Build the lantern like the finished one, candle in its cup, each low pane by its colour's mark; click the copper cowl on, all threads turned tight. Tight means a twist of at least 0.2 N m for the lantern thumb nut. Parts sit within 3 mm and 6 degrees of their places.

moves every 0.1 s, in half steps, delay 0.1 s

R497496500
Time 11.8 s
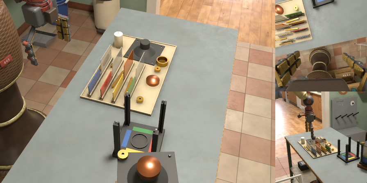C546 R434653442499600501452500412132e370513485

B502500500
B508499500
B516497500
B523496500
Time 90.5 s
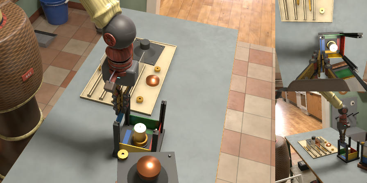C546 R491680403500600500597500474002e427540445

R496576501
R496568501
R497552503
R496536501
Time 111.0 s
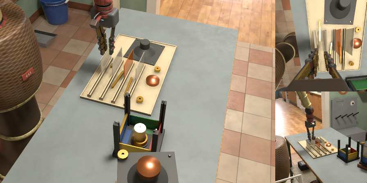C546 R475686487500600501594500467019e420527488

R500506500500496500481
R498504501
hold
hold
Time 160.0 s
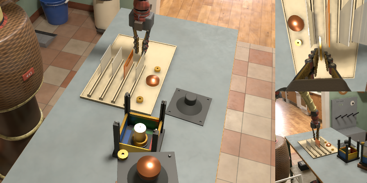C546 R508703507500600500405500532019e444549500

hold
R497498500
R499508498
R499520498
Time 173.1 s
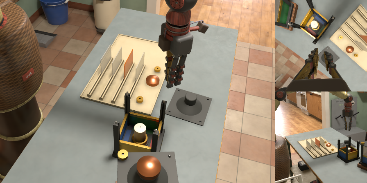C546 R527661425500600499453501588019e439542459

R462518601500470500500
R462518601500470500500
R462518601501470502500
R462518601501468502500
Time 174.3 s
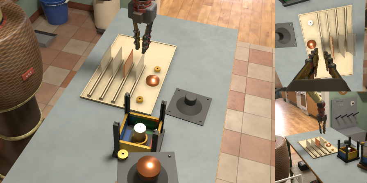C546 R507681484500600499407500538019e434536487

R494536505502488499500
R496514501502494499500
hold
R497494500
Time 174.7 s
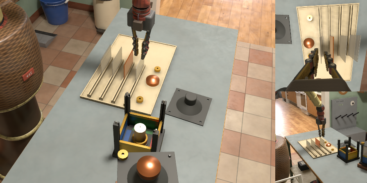C546 R507687485500600500405500532019e436538487

hold
R499500498
R500512497
R500524494
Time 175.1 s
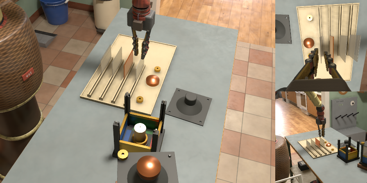C546 R507688485500600500405500532019e437539487

R500532494
R499532496
R497528497
R496522498
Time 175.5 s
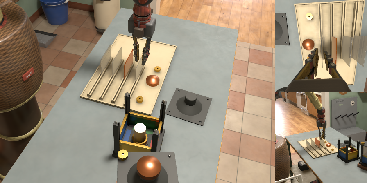C546 R507695484499600500405500532019e441544487

R497512500
hold
hold
R497494500500500500481
hold
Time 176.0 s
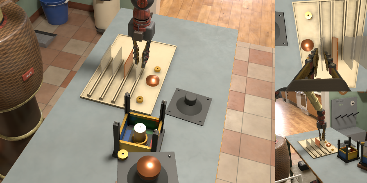C546 R507697484500600500405500532019e441545487

R499496498
hold
hold
hold
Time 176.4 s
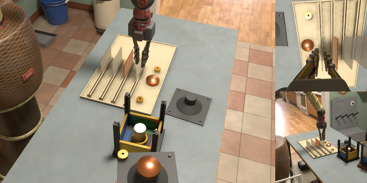C546 R508697484500600500405500532007e442545487

hold
hold
hold
hold
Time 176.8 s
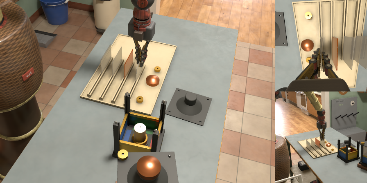C546 R507697484499600500405499532002e442545487

hold
hold
R497478500500500497500
R497454500500496497500
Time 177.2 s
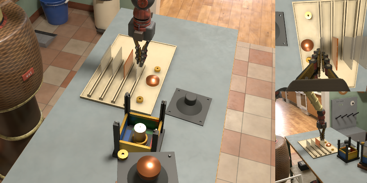C546 R507697484499600500405499532002e441544487

R497426497499484498500
R498410491499472498500
R495400485500466500500
R498398476500462503500
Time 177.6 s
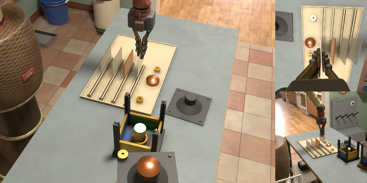C546 R508681483501600500402501518002e432534486

R499402464500460503500
R499408453500460503500
R499414443498462501500
R498420433497462500500
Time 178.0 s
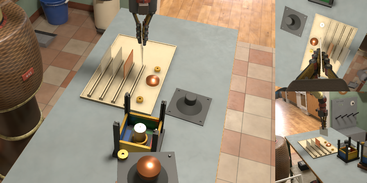C546 R508661475500600500401500488002e424525483

R499426422497460500500
R500430413497460500500
R500434408497462500500
R500438405497462500500
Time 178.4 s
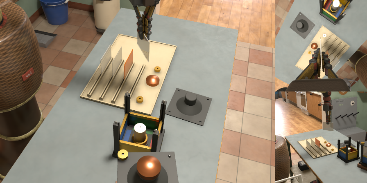C546 R508646458501600499408501460002e419521476

R499438403497460500500
R500442405496460498500
R500452413496462498500
R499468422497462500500
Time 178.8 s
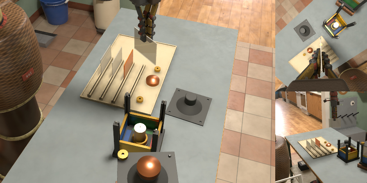C546 R509634437502600498424501435002e417520469

R500486432497460500500
R499506440496460498500
R499526453497462497500
R499542464497462497500
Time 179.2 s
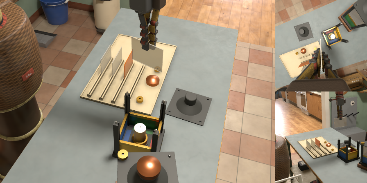C546 R510633423504600498447500415002e418523463

R498554476497464497500
R497556484496470495500
R496548493498478494500
R496536498499486496500
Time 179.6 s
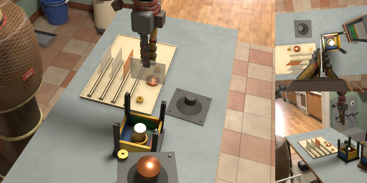C546 R510645418506600498469500405002e421527460

R496516498499492496500
Re515502493
hold
hold
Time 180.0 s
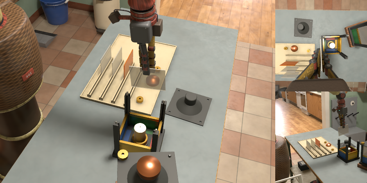C546 R510649418509600498474500403002e421526460

R493502485500500503500
R486506475501500504500
R489508478
R494510490
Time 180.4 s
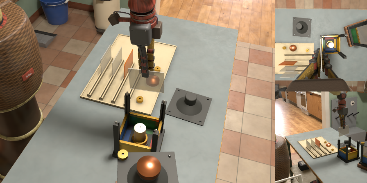C546 R509650415507600498474500403002e422528457

R496514498
R496516501
R497518500
R497516500
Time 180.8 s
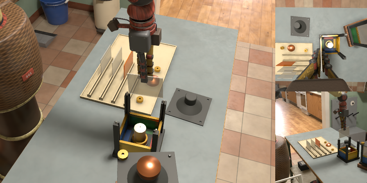C546 R509654414507600498474500403002e423529457

R497512500500500503500
R497506500502500506500
R503508497503500510500
R507514496503500513500
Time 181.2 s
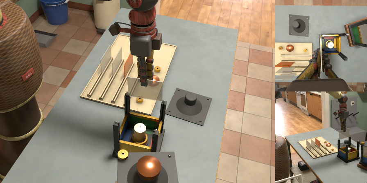C546 R509657414503600499474500404002e427533455

R504512499502500509500
hold
R496492498
hold
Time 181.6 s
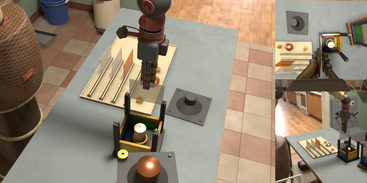C546 R510660414498600501474500403002e430535455

hold
hold
hold
R499498498
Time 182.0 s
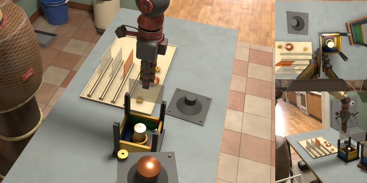C546 R510659414498600501474500404002e430536454

hold
hold
R497514500
R497536500
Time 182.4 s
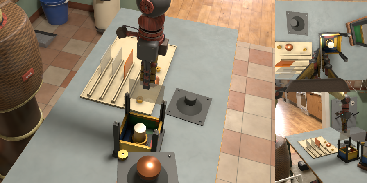C546 R510661414498600501474500404002e431536454

R497556500
R499564498
R497554500
R499540498
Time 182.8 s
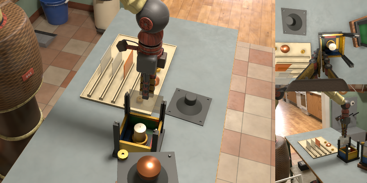C546 R510674414498600501474500404002e435542452

R499526498
R499518498500500500511
R499508498
hold
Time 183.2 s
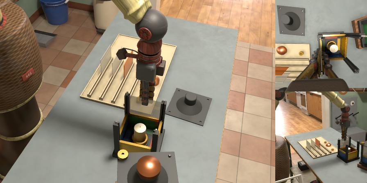C546 R510678414498600501474500404002e436545451

hold
hold
hold
hold
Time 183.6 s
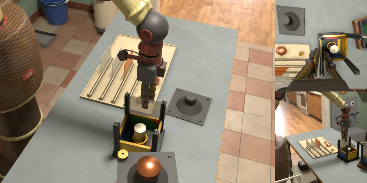C546 R510679413498600501474500404017e436545451

hold
hold
hold
hold
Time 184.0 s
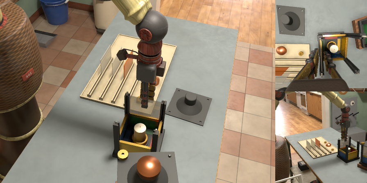C546 R510679414498600501474500404017e436545451

hold
R496494501
hold
hold
hold
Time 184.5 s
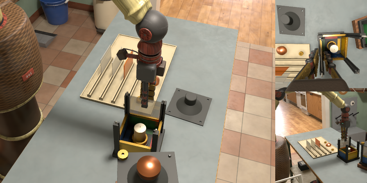C546 R510678414498600501474500404017e436545451

R496480498
R496466498
R496462501500498500500
R494468502500496500500
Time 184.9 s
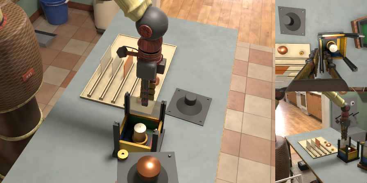C546 R510674414498600501474500403017e434542452

R497460503500488500500
R495450507500480500500
R490442522500474500500
R484440537500468500500
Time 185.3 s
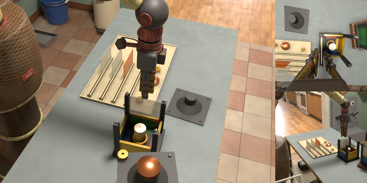C546 R510666415498600500485500401017e431536455

R476452558500464500500
R471470574500464500500
R466486590501464502500
R465494598501462502500
